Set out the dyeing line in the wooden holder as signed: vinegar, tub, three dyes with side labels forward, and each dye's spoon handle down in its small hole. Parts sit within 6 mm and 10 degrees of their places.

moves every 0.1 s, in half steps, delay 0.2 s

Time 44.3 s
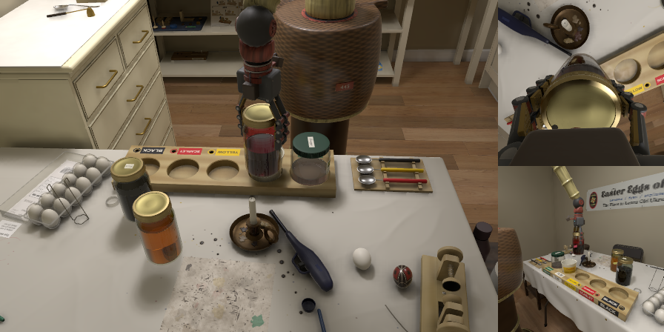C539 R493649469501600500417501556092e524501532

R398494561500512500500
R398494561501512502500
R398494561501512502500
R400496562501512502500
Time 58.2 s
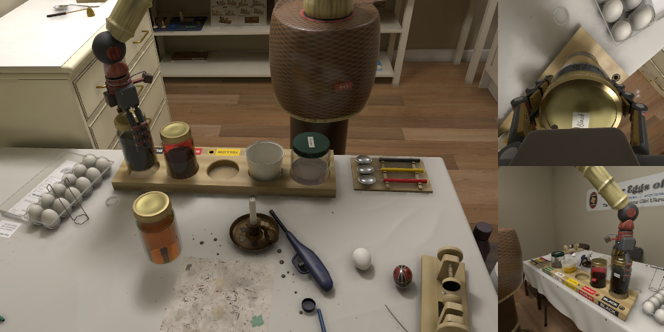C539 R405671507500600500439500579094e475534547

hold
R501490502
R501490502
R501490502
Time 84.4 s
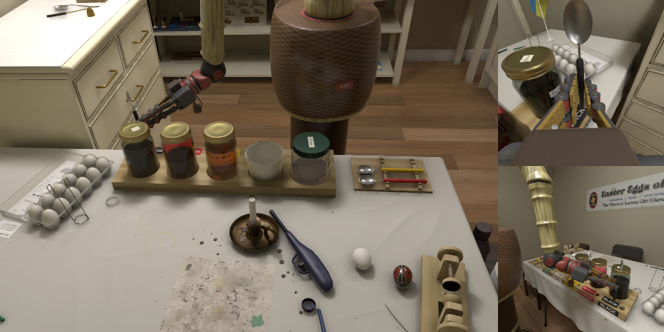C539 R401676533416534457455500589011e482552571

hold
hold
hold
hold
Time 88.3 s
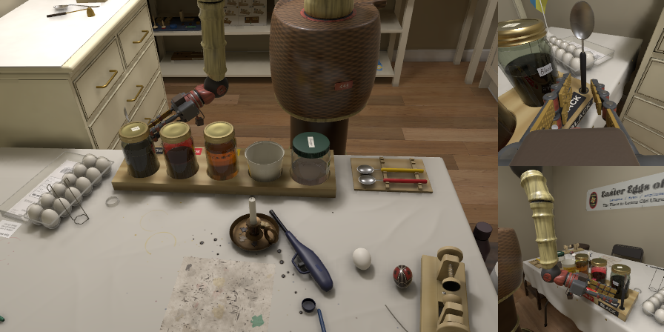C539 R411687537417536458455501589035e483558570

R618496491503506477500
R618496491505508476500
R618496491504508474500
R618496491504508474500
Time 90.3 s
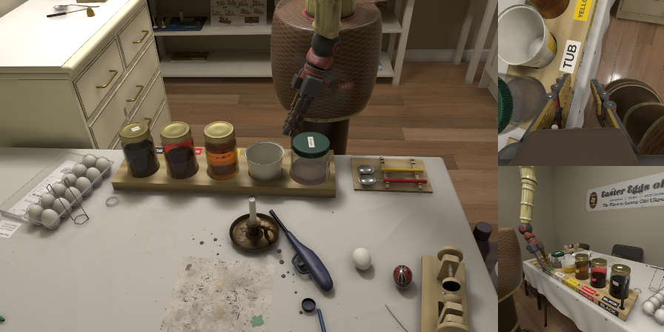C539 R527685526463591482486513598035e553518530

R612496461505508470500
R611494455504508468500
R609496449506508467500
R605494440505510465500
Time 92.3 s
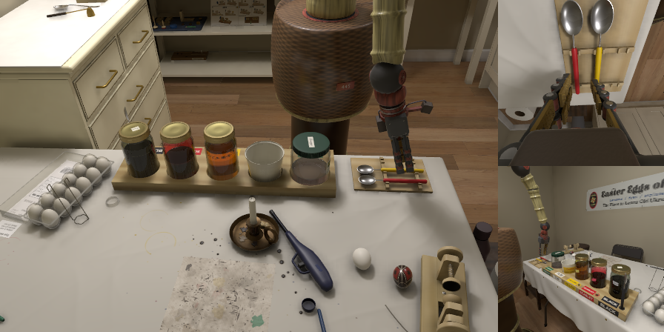C539 R597688479530595496513500599035e571527525

hold
R499504498
R498520490499502498500
R498534486499504498500
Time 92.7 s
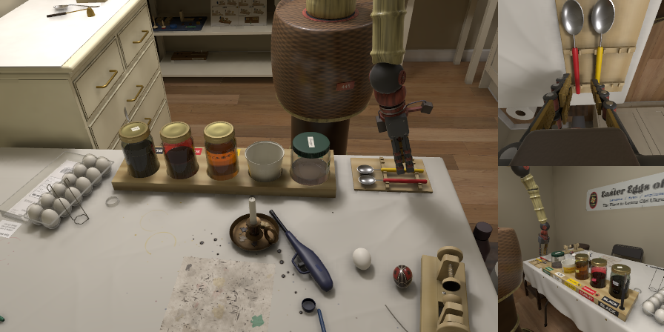C539 R597688479530595496513500599035e571527525

R498540490
R498538494
R498534501500500500500
R499524503
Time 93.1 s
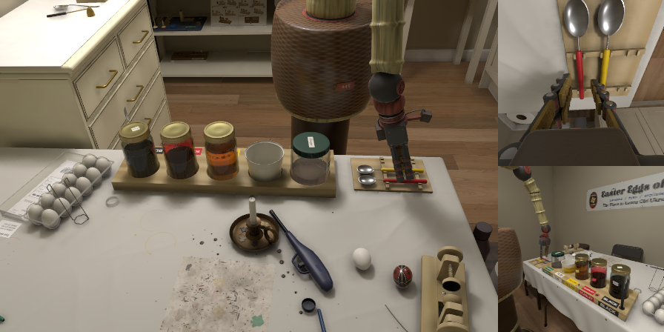C539 R597695476531595495515500599035e571535521

R499510503
hold
hold
R499496503500500500465
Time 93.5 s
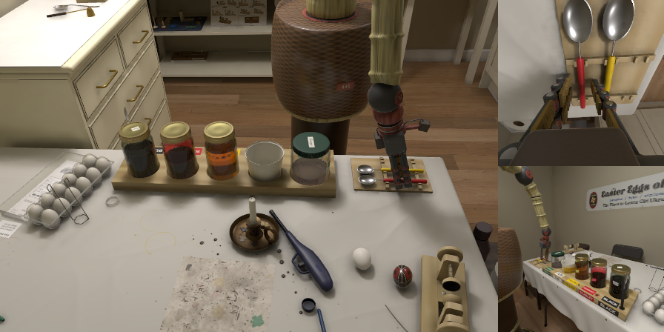C539 R597700476531595496515500599035e571538520

hold
hold
hold
hold
hold
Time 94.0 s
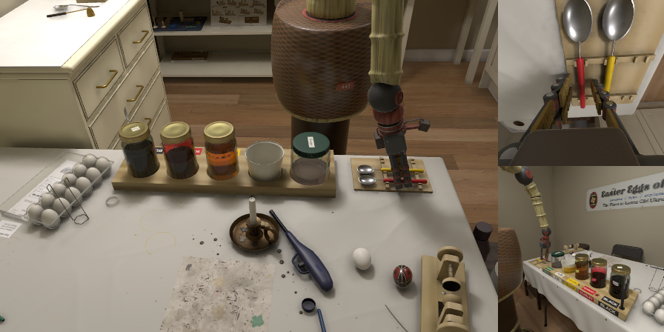C539 R597700476530595496515500599035e571538520

hold
hold
hold
hold
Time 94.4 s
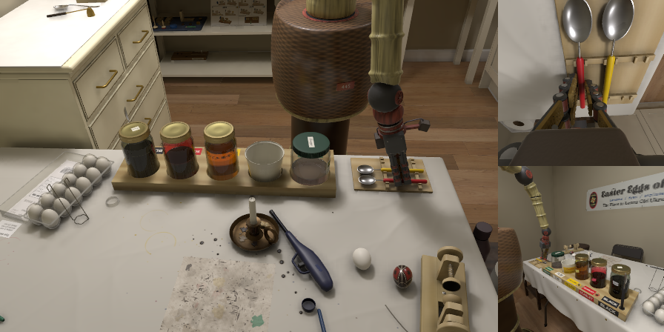C539 R597700476530595496515500599012e571538520

hold
hold
R498488501
R498474501
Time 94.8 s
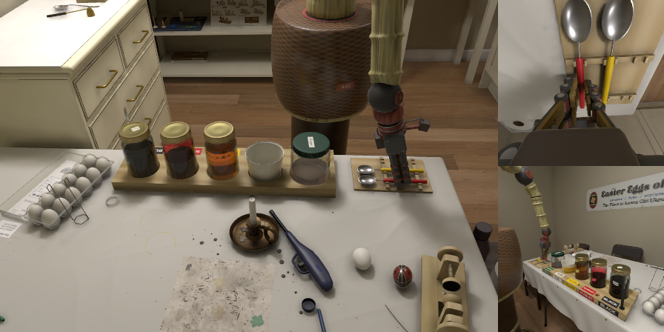C539 R597700476530595496515500599011e571538520

R498458501
R499448503
R499448503
R498456501
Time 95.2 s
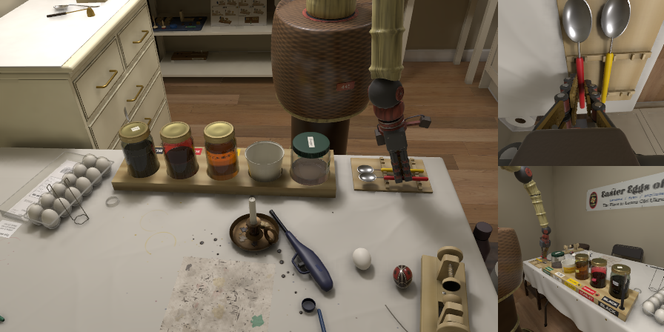C539 R597695476530595495515500599011e571532522

R498472501
R498486501
hold
hold
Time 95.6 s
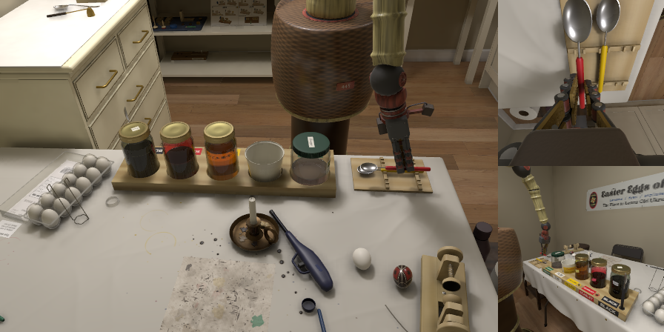C539 R597687476530595496515500599011e571527523

hold
hold
R496496502
hold
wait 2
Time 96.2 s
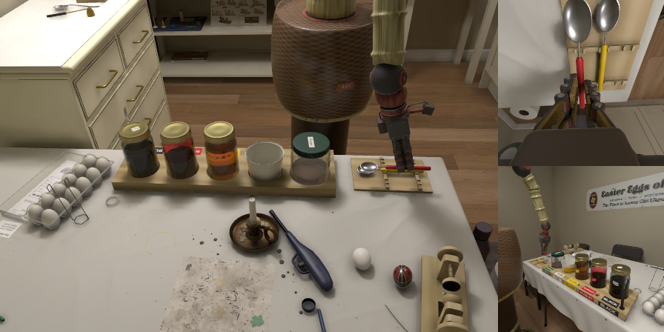C539 R597687476530595496515500599011e570527523

R501482517
R500464535
R495444554
R484434565498500501500
R467430571495496509500
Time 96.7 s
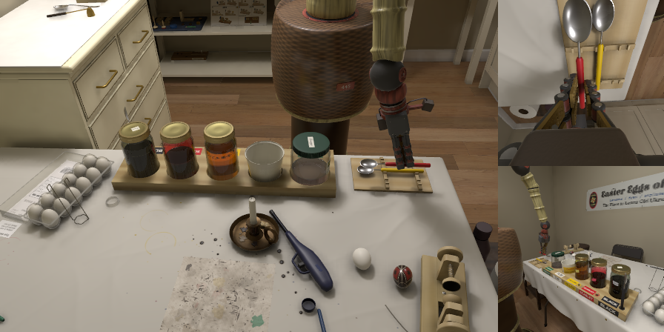C539 R597683480530595495515500599011e570521529

R448430568492494517500
R431436564490492524500
R420442558488492527500
R415448551486490528500
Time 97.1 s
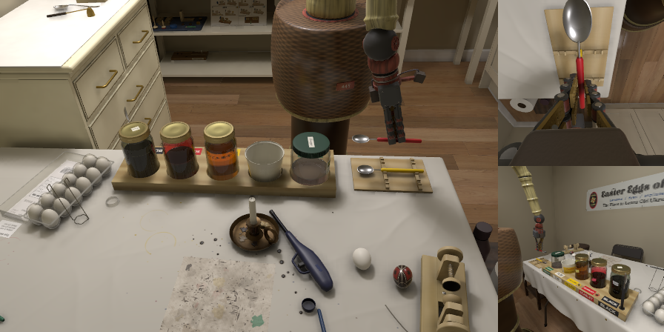C539 R590670494524597491513506599011e568506544

R414454548485490530500
R412462544488490533500
R409470541491492536500
R400480536494492537500
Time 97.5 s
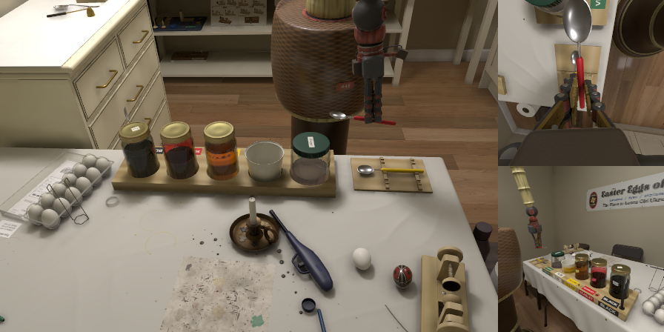C539 R573660504506598481504518598011e566493552

R391488535497492538500
R385494536499492538500
R383496537498492536500
R381500533497492534500
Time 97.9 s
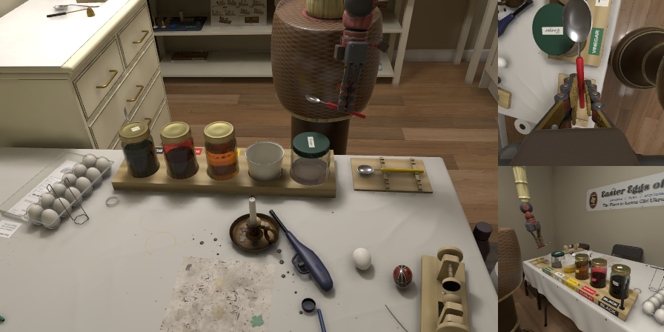C539 R554656511484596477493522597011e563486540

R384504528496494532500
R385508525498494531500
R384512523497494529500
R385512521496494528500
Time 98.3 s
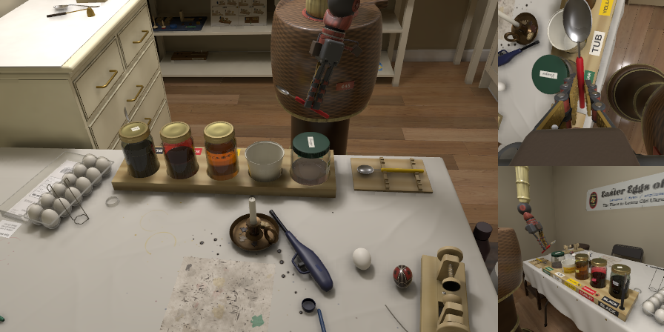C539 R531656517466590474484521596011e553491535

R385514521496496526500
R384516519498496525500
R384518519498496525500
R385520516496494528500
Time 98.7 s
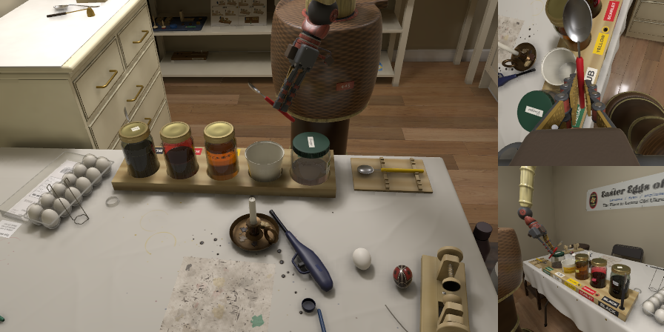C539 R508659521452583471477520595011e536500532

R388520517495494530500
R388520517496494532500
R388518517496494532500
R388518517498494531500
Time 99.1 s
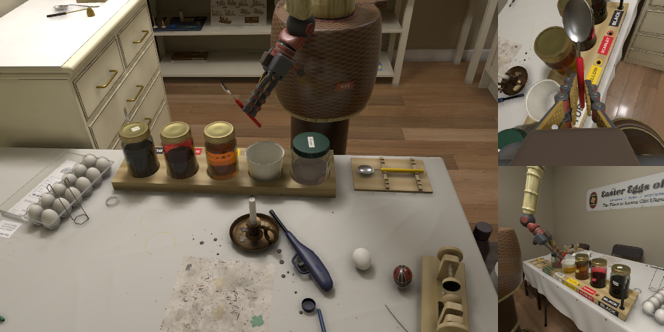C539 R486663524439572467469516594011e516513534

R388518517496494532500
R388520517496492532500
R389520519495492530500
R388520517497494529500
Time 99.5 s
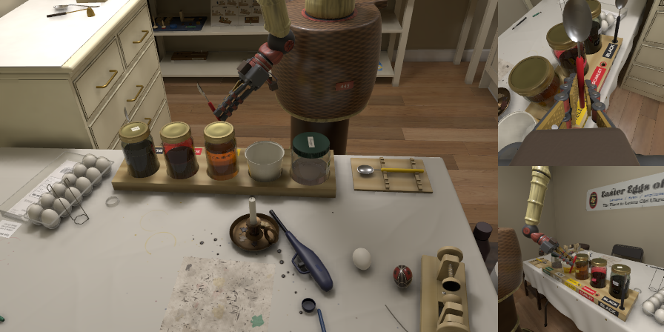C539 R463667527426557463462511592011e498528542

R390520516496494528500
R398526511496494528500
R412530507498494525500
R439532500499496518500
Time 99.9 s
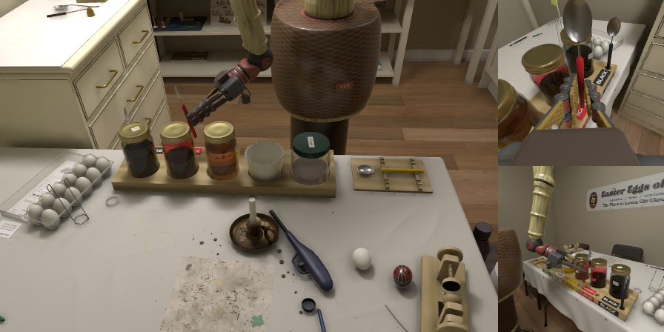C539 R441671530419541459457504590011e483542553

R465528495498498512500
R487518495
hold
hold
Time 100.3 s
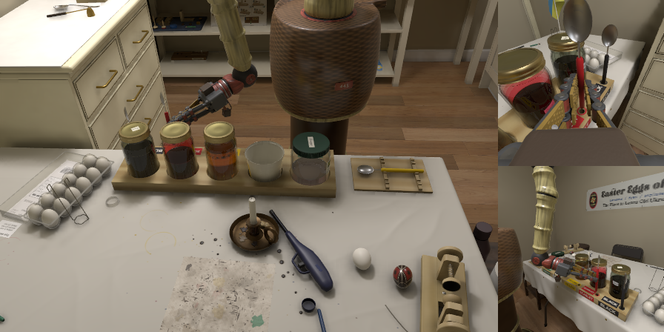C539 R429678530416531456454500589011e479554555

hold
hold
hold
R503498501
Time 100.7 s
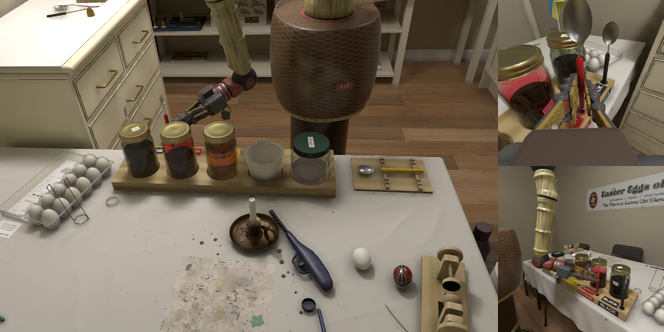C539 R429678530416531456454500589011e479554555

hold
hold
hold
R501504502
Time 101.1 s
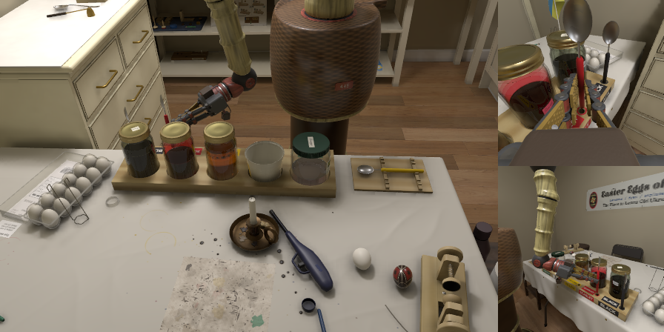C539 R430678529416531456454500589011e479554555

R502514499
R502520499
R502518499
R503516501
R501516502
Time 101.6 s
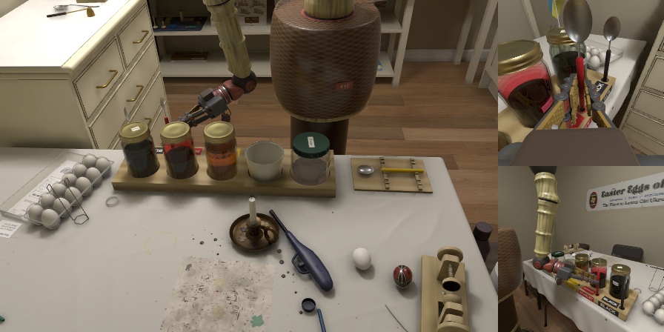C539 R429682529416531456454500589011e478558555

R503518503
R502518504
R501518502
R501516502
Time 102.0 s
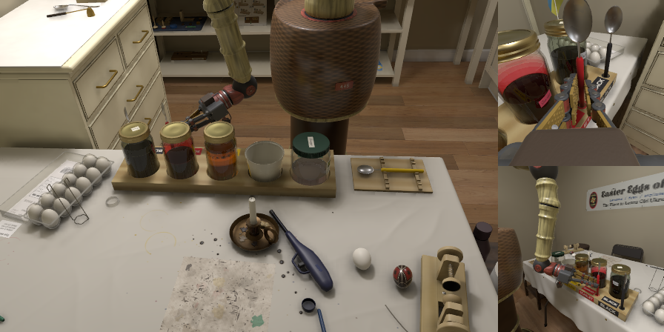C539 R429686529416531456454500589011e478562554

R503508501
hold
hold
hold
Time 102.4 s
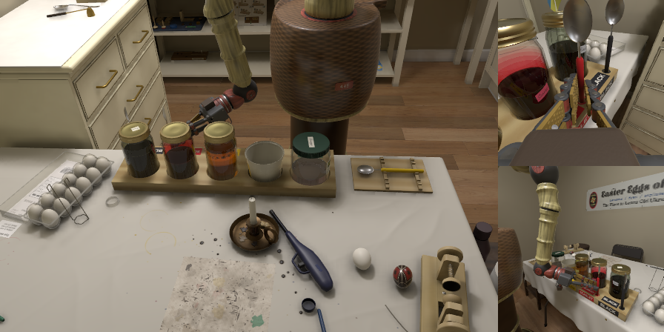C539 R429689529416531456454500589011e478564554

hold
hold
R503498503
hold
hold
R503498503499500498524
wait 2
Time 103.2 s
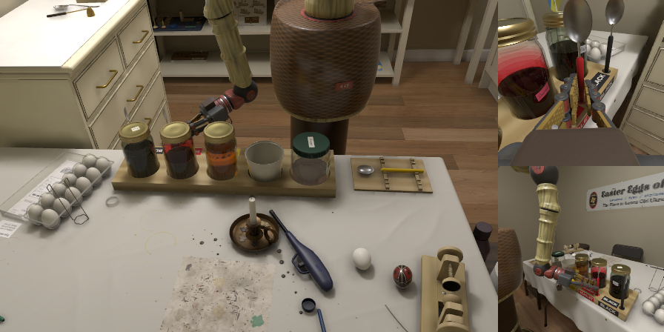C539 R430689529415531456454500589011e478565554

hold
R500494500
hold
hold
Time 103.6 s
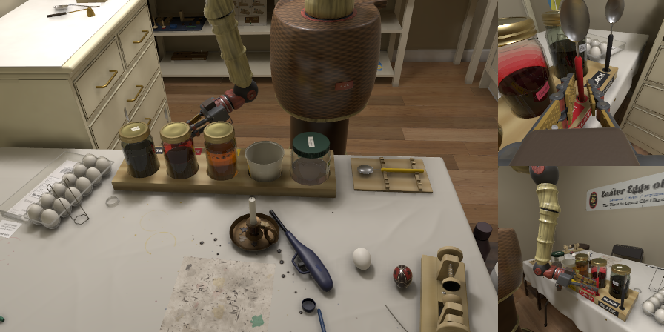C539 R430689529416531456454501589029e478565554

hold
R512494508
R532492515
R561486520500502496500
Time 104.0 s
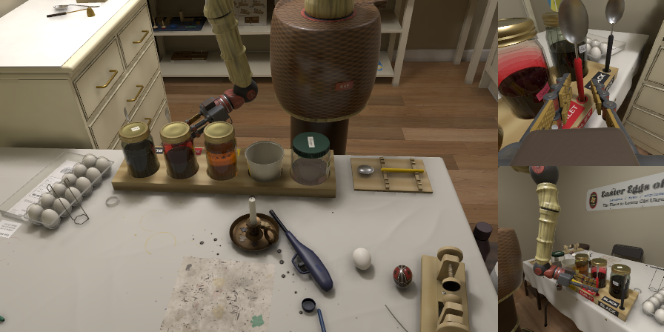C539 R430689529416531456454501589035e478564554

R585478516502504488500
R601470507503506481500
R610468499504506474500
R613466491504506472500
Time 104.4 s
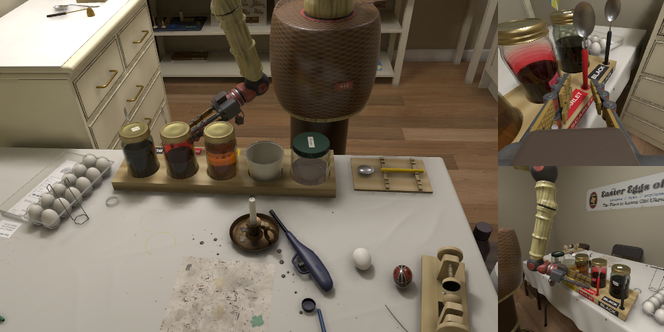C539 R445686532417538458456503590035e484558549

R612466487505508470500
R614468486505508470500
R611466485505508470500
R614466486505508470500
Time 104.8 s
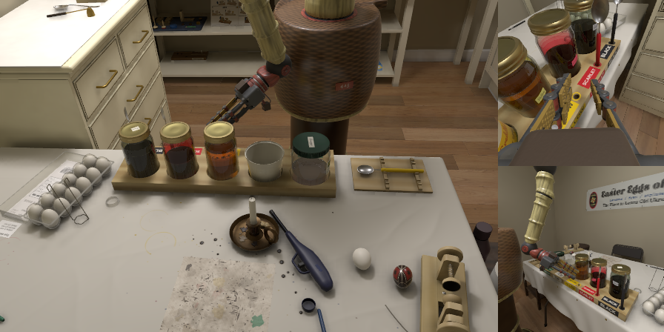C539 R468679529425555464462509592035e500542535

R613464485504510468500
R613464485504508468500
R613464485505508470500
R614466486505508472500
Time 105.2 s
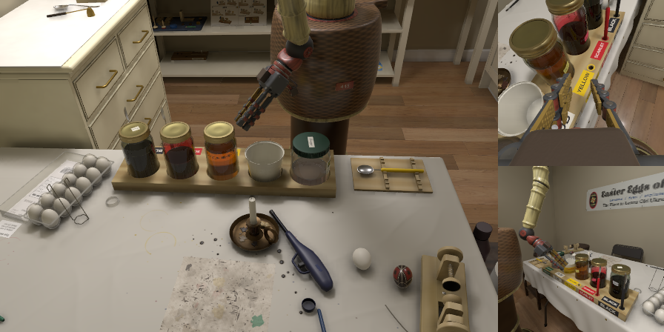C539 R490673526436571469469514594035e522524526

R615466484504508472500
R616466481502506475500
R615468479502506475500
R615472479504506472500
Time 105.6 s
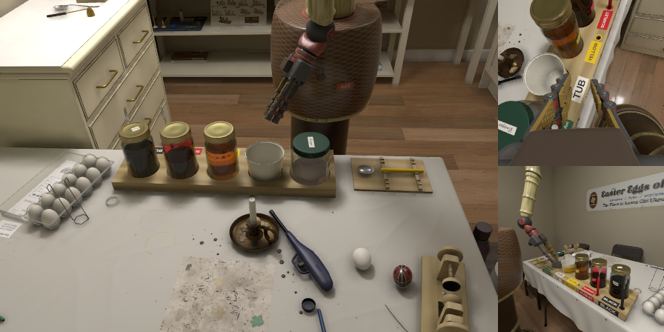C539 R513667523449582474477516596035e545508525

R614474478503506471500
R614476476505506470500
R615478473504508468500
R616484472505508465500
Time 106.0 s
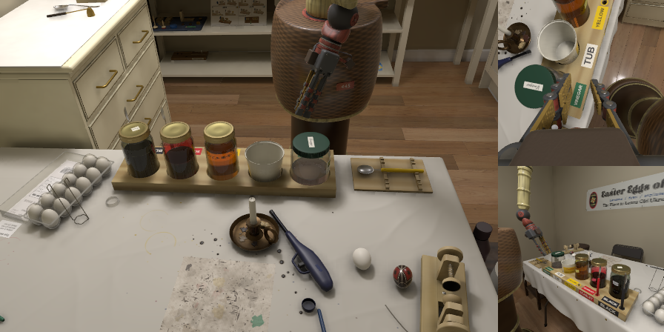C539 R536662519463590478484517597035e561496531

R617488468504508464500
R613494465506508463500e521482515
R610500462505510461500
R603508461506510458500
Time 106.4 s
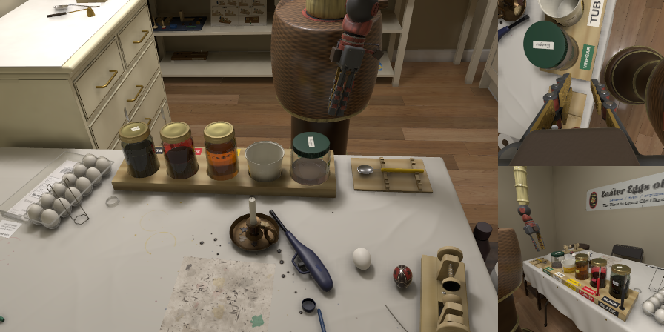C539 R559660513483597482494517598035e569490536

R593514458508512457500
R585522455511510460500
R584532447511510465500
R584544443510508467500
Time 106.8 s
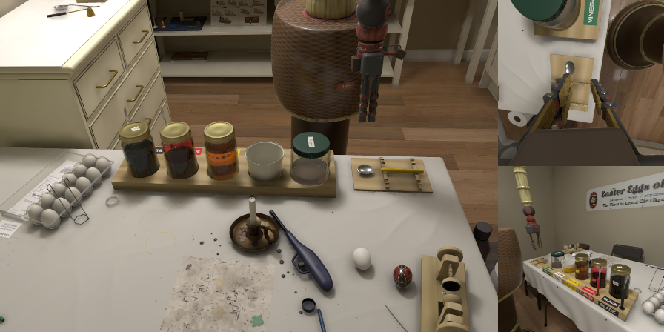C539 R578664505507599488505511599035e569495542

R583556441511508469500
R570564451508508473500
R554570464505506481500
R533564480501504487500
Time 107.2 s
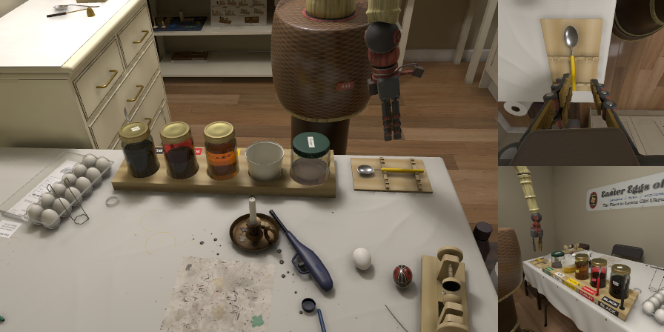C539 R594675494525597496512501599035e571511534

R515552489
R503534497
R499514498
hold
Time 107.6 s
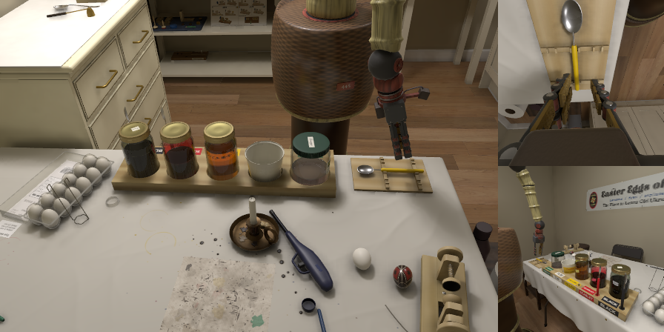C539 R599686491530595496513500599035e572523529

hold
R498498501
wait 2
R496498502
hold
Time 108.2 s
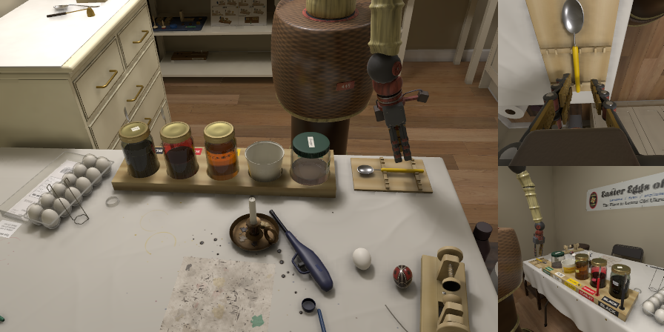C539 R599687491531595496513500599035e572524530

R496496502
R496496502
hold
hold
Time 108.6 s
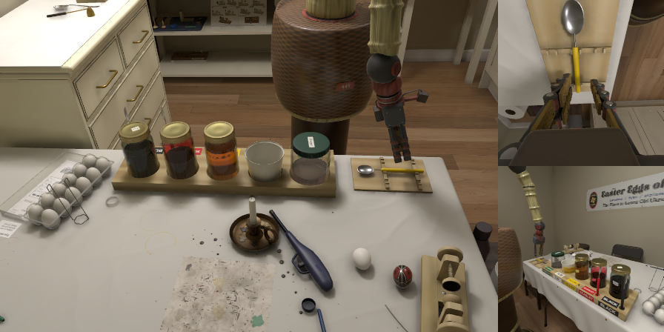C539 R599687490531595496513500599035e572523530

R498516494500502500500
R500534489
R498546490502502499500
R499542494
R497538499500502500500
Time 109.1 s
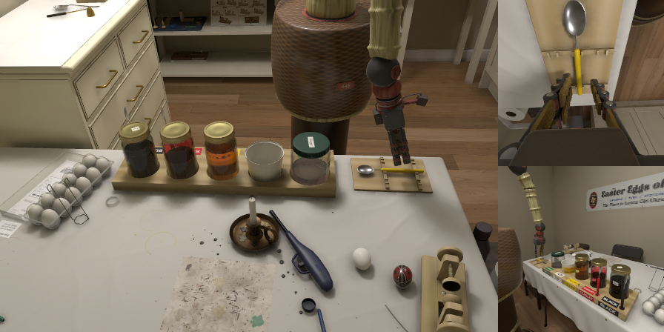C539 R599692489531595496514500599035e572529526

R499530503
R497516503
hold
R498498501
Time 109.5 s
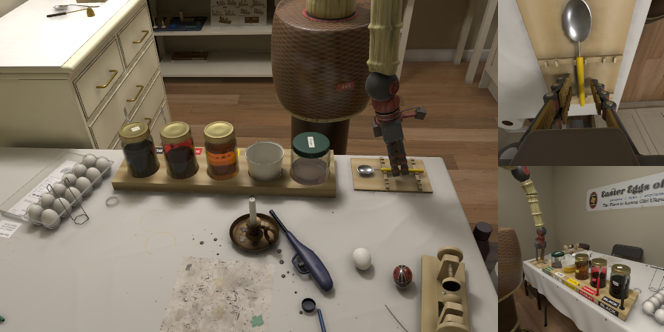C539 R599699488531595496515499599035e572535525

R498498501500500500465
hold
hold
hold
